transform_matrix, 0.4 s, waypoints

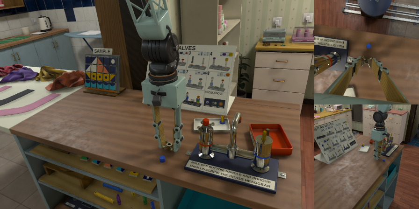R 739 -11 896, -1 0 -100, 0 100 0, 44. Camera 142 -331 1399, 77 45 -46, 46 -88 -10
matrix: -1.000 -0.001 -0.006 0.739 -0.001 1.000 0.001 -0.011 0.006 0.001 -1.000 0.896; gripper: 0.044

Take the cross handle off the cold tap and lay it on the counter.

matrix: -1.000 0.000 0.001 0.739 0.000 1.000 0.000 -0.012 -0.001 0.000 -1.000 0.885; gripper: 0.034
